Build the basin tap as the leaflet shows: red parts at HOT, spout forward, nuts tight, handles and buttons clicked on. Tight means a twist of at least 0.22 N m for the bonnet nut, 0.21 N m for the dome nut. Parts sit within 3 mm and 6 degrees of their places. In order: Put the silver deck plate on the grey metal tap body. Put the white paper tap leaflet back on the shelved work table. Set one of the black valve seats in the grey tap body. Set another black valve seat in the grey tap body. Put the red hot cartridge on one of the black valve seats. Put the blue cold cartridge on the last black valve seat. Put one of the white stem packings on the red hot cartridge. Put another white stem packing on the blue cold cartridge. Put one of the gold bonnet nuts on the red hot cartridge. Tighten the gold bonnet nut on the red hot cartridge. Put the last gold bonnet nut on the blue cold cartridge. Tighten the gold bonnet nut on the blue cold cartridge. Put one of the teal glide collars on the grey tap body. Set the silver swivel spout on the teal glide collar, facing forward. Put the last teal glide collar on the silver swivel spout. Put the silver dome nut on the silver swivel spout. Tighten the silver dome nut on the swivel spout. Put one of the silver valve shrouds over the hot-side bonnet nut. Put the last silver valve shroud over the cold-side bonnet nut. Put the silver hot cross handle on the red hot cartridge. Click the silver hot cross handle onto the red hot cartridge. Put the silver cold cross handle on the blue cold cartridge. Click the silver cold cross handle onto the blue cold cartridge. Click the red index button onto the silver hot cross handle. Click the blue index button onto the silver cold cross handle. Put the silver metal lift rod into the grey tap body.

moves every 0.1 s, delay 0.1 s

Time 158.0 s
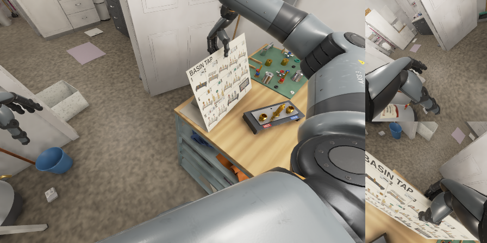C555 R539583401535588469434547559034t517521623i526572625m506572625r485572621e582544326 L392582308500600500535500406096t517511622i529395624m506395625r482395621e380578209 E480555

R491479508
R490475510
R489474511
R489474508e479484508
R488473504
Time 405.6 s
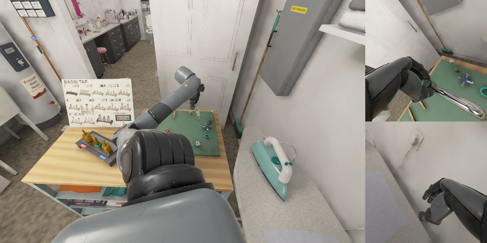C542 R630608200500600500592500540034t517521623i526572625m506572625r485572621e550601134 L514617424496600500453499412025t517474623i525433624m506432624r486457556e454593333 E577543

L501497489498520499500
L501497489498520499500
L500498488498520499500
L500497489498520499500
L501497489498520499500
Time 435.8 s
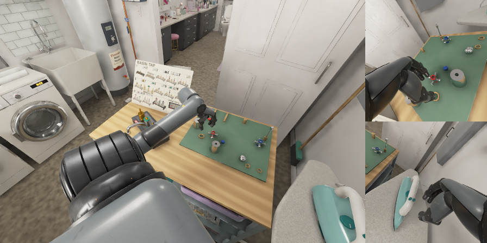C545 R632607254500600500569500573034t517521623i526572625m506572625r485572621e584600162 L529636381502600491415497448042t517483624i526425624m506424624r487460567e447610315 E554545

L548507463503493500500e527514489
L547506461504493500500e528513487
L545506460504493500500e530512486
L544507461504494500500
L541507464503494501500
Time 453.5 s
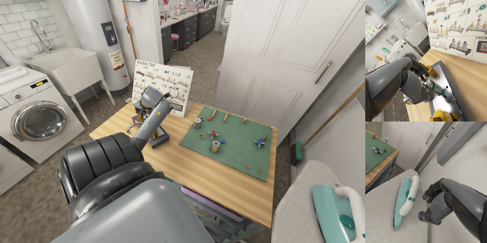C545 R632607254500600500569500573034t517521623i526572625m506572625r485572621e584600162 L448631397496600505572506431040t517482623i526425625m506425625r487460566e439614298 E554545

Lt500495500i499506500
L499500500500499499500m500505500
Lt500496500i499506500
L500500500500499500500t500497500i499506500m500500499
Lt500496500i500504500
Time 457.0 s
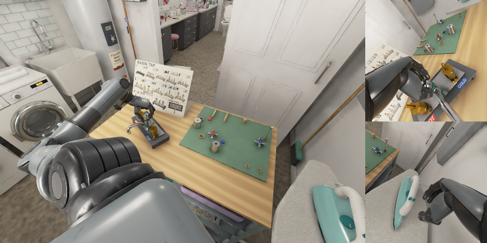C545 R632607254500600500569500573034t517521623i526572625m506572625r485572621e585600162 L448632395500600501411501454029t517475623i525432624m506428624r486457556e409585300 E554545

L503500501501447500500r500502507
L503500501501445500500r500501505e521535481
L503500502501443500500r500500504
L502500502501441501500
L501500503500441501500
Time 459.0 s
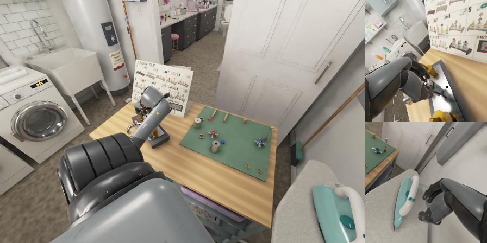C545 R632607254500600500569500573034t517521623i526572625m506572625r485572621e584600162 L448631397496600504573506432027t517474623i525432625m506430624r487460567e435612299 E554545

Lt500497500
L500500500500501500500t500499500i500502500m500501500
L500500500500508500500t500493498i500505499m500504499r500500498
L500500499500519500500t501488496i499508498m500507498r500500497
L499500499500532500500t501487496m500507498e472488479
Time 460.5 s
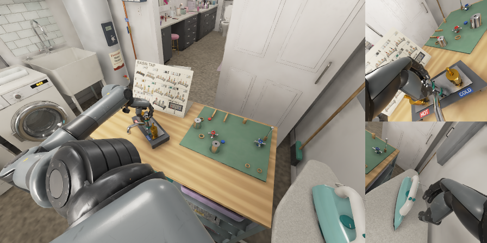C545 R632607254500600500569500573034t517521623i526572625m506572625r485572621e584600162 L448632395500600503418502442021t518470623i525434624m506430624r487459558e406583296 E554545

L499500501499551499500r500498499
L500499501499546500500
L500499501499537500500
L501499500500523500500
L501499500500510500500
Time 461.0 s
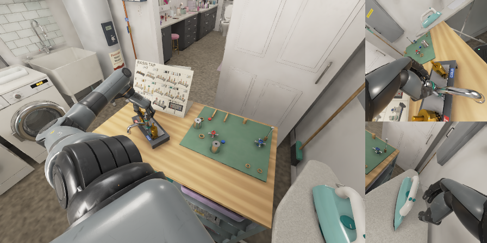C545 R632607254501600500569500573034t517521623i526572625m506572625r485572621e585600162 L447633395501600500403501524021t518470623i525435624m506431624r486457556e416578318 E554545

hold
L502499499
Lt499488496
Lt499488497m500505499
Lt499494498i500502499m500502499
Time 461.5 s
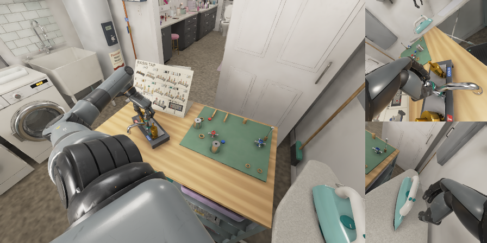C545 R632606254500600500569500573034t517521623i526572625m506572625r485572621e585600162 L447633395501600500405501532021t518470623i525435624m506431624r486457556e417578320 E554545

Lt501500500i500499500m500499500
L502499500500492500500t501501500
L502499500500481500500t501501500i500498500m500498500
L502500499500469500500t500501500i500497500m500497500e483506471
L502500498500458500500t500502500i500496500m500496500
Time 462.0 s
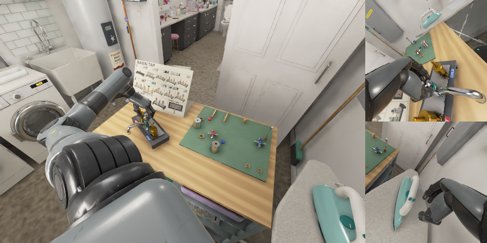C545 R632607254500600500569500573034t517521623i526572625m506572625r485572621e584600162 L447633395501600500401501513026t518474623i525433624m506429624r486457556e415579317 E554545

L502500498500451500500t500506500i501493501m500495501r500502504
L502500499500448500500t499507500m500497501r500501505
L502500499501449500500t499506500i500495500m500499500r500501505
L502500500501451500500t499503500i500498500r500501506
L502500501501451499500r500501505e504520473
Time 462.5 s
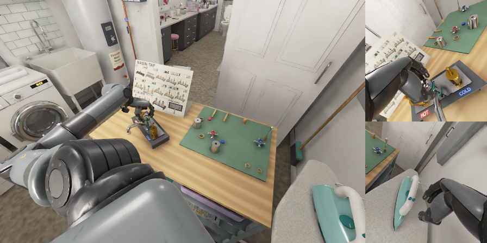C545 R632607254500600500569500573034t517521623i526572625m506572625r485572621e584600162 L448632395500600502428501431040t517482623i526426625m506425625r487458561e405582296 E554545

L503500501501450499500r500501504
L503500502501450500500e525541490
L503500502501449501500r500500501
L502501502501448501500
L501501502500448501500
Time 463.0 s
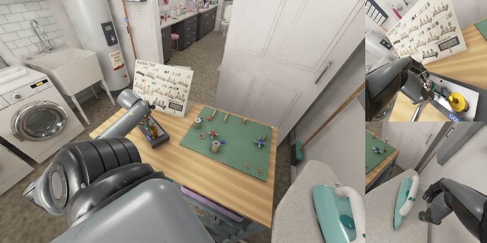C545 R632607254500600500569500573034t517521623i526572625m506572625r485572621e584600162 L449631396499600505512505401040t517482623i526425625m506425624r487460566e414598288 E554545

L501500502500454501500
L501499502500462501500
L500500501499475501500e519507518
L500501500499489501500
hold
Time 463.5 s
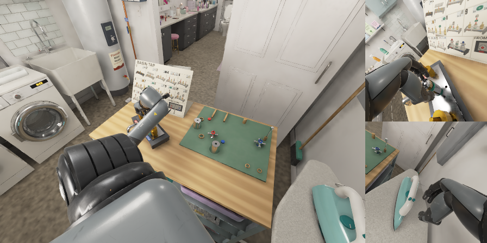C545 R632607254500600500569500573034t517521623i526572625m506572625r485572621e584600162 L449631397497600505570505429040t517482623i526425625m506425624r487459566e430609298 E554545

hold
hold
Lt500495500i500505500m500504500
hold
L500499500500499500500t500495500i500505500m500504500
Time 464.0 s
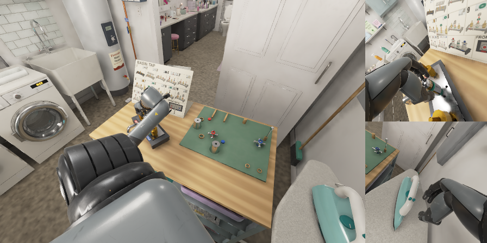C545 R632607254500600500569500573034t517521623i526572625m506572625r485572621e584600162 L449632397496600504572505431036t517480623i526427625m506427624r487459566e431609299 E554545

Lt500496500i500505500m500504500
Lt500496500i500505500m500499500
L500500500i500501500m500499500
Lt500496500i500499500
Lt500496500
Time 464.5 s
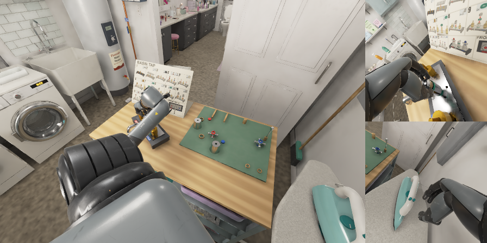C545 R632607254500600500569500573034t517521623i526572625m506572625r485572621e584600162 L449632397496600504572505431028t517474624i525431625m506428624r487459566e431609299 E554545

Lt500496500
L500500500500502500500t500498499i500504499m500502499
L500500500500512500500t501494498i499507498m500504499r500500498
L499500499500524500500t501491497i499509498m500506498r500500497
L499500498500537500500t501490498i500506499
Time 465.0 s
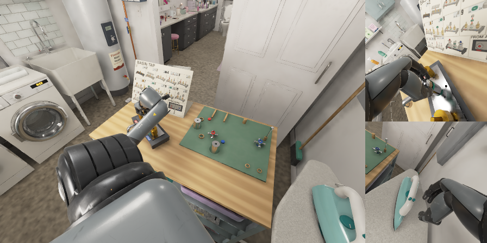C545 R632607254500600500569500573034t517521623i526572625m506572625r485572621e584600162 L449632397497600504563505423024t517472623i525433624m506429624r487459565e429608298 E554545

L499499497500547500500t500489497m500505499r500500497e463476475
L498499497501550500500t500489497i500505499m500505499r500500497
L498499498501551499500t500488497m500506499
L497499498500551499500i499507498m500507498r500500497
L497500499500551499500
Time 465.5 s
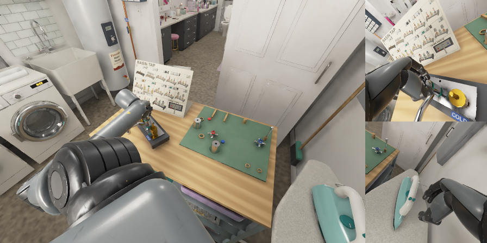C545 R632607254500600500569500573034t517521623i526572625m506572625r485572621e584600162 L450632396499600504481504402021t518470623i525435624m506430624r487459561e412595288 E554545

L497500499500550499500
L497500500500549500500t499488496m500507498r500499498
L498500500500549500500
L498500501500550499500
L499499501499551499500r500499498
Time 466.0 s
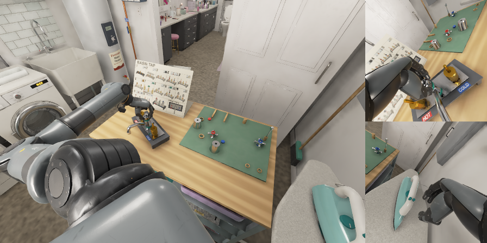C545 R632607254500600500569500573034t517521623i526572625m506572625r485572621e584600162 L448633395500600503410501456021t517470623i525435624m506430624r487458558e405578298 E554545

L499499501499551499500
L500499502499543499500
L500499501500532500500
L501499501500519500500
hold
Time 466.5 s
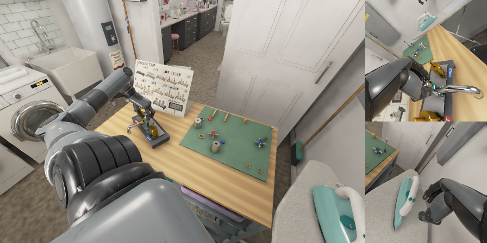C545 R632607254500600500569500573034t517521623i526572625m506572625r485572621e584600162 L447633395501600500404501529021t517471623i525436624m506431624r486458556e415576319 E554545

hold
Lt499489497i500503499m500505498
L502499500500498500500t500496499i500501500m500502500
L502499500500487500500t500501500i500499500m500499500
L503499500500473500500t500501500i500499500
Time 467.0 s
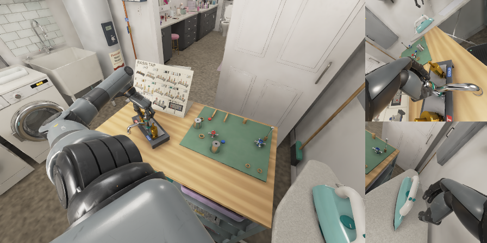C545 R632607254500600500569500573034t517521623i526572625m506572625r485572621e585600162 L447633395501600500404501528022t517472623i525436624m506431624r486458556e416576320 E554545

L503500499500457500500t500501500i500498500m500498500e477504461
L502500499500446500500t500501500i500497500m500497500
L501500499500445500500t501504500i501493500m500494500r500500501
L502500499500447500500t500506500i501492500r500501505e489514456
L503500499501449500500m500498500r500502507e499523462
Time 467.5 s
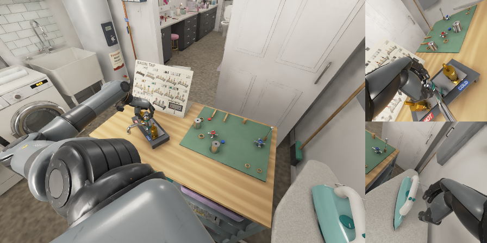C545 R632607254500600500569500573034t517521623i526572625m506572625r485572621e585600162 L448633395500600502416501446032t517477623i526430624m506426624r486458557e405578301 E554545

L504500501501450499500r500502508
L504500501501449500500e515534480
L503500502501445500500r500500503e527544490
L502500502501442500500r500500502
L502500503500440501500
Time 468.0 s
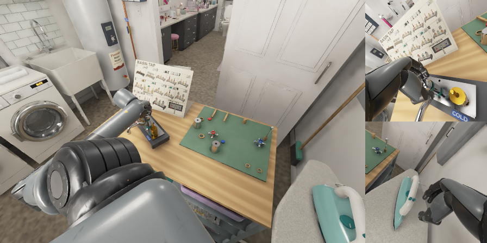C545 R632607254500600500569500573034t517521623i526572625m506572625r485572621e585600162 L449632396500600504497504400039t517481623i526425624m506425624r487460565e411594288 E554545

L501500503500444501500
L501500503500455502500
L500500501500468502500
L500500500500484501500
hold
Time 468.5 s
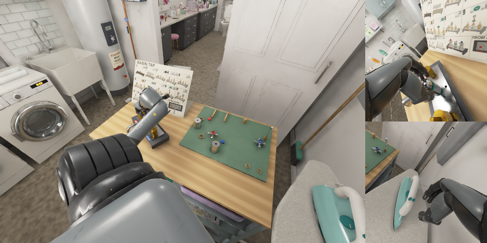C545 R632607254500600500569500573034t517521623i526572625m506572625r485572621e584600162 L449632397497600505571506429039t517481623i526425624m506425624r487460567e429609298 E554545

hold
hold
Lt500496500i500503500m500503500
L500500500500499500500m500504500
Lt500496500i500504500
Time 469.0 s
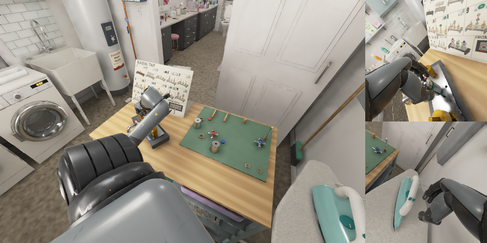C545 R632607254500600500569500573034t517521623i526572625m506572625r485572621e584600162 L449632397497600504572505430036t517479623i526426624m506426624r487460567e431609299 E554545

Lt500496500i500503500m500504500
L500500500499499500500i500503500m500499500
Lt500497500i500503500
Lt500497500i500503500
Lt500497500i500499500
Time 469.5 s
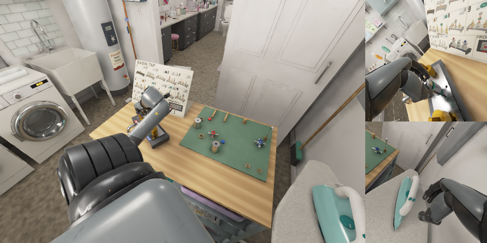C545 R632607254500600500569500573034t517521623i526572625m506572625r485572621e584600162 L449632397497600504573505432029t517475623i526431624m506427624r487460567e431609299 E554545

L500499499501501500500t500497500
L500499499501503500500t500497500
L500500499500514500500t500497500
L499500499500528500500t500497500i500499500e474487483
L498500499500543500500t500497499i500501500m500502500
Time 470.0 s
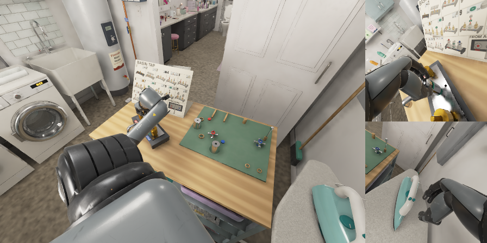C545 R631607254500600500569500573034t517521623i526572625m506572625r485572621e584600162 L449632397497600504562505421026t517471623i526429624m506426624r487460567e429608297 E554545

L498500498500554500500t501492497i500504499m500505499r500500497
L497499497500558500500t501486496i499507499m500507498e460462480
L497499498501557499500t500487496r500500497
L497499500501554499500m500507498r500500497
L497499500500551499500r500500497
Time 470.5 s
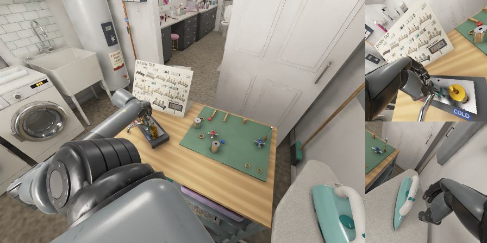C545 R632607254500600500569500573034t517521623i526572625m506572625r485572621e584600162 L449632395499600504468503405022t519468623i525432624m506428624r487460564e409592288 E554545

L497499501500550499500i500504499r500500497
L498499501500549499500r500500497
L499499501500550499500
L499499502500554499500r500499497
L500499502500556499500
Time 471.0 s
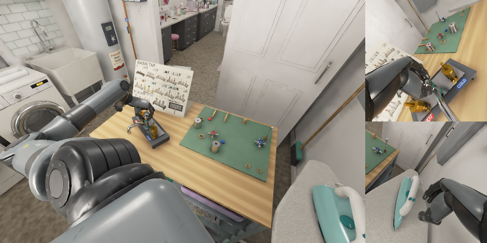C545 R632607254500600500569500573034t517521623i526572625m506572625r485572621e585600162 L448633395501600502405501469021t518468623i525433624m506428624r487460559e406578301 E554545

L500498502499548499500
L501498501499535500500r500499499
L502498500500519500500
hold
hold
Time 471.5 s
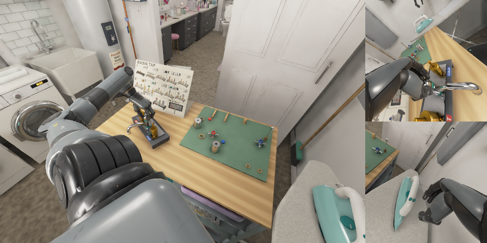C545 R632607254500600500569500573034t517521623i526572625m506572625r485572621e584600162 L447633395501600500405501532021t518469623i525434624m506429624r487458557e416576320 E554545

hold
Lt499491498i500502500m500504499r500499500
L503498500500497500500t500497500i500501500m500501500r500499500
L503498499500486500500t500501500i500499500m500499500r500501500
L503499499500473500500t500501500i500498500m500498500r500501500
L503500499500458500500t500500499i500497500m500497500
